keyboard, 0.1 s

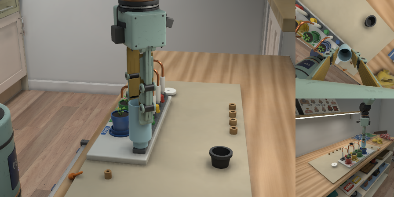R -20 412 962, 0 100 0, 39 0 -92, 53. Base. Camera 1412, 0 37 93, 100 1 0

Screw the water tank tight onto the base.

> e8 x4
